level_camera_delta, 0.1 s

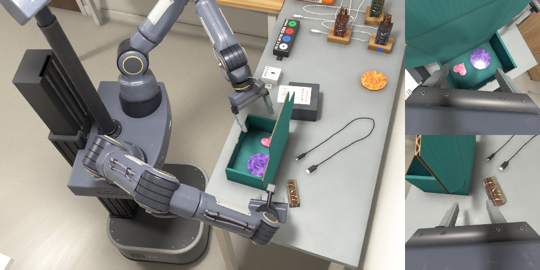R 37 1283 567, 14 72 68, 98 0 -20, 59. L 14 1177 805, 26 87 -43, -82 -4 -57, 100. Base. Camera 2178, -12 83 54, 99 14 0

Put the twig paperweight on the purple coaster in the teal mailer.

R545491500498485500500 L513476532497519499500 B500500500
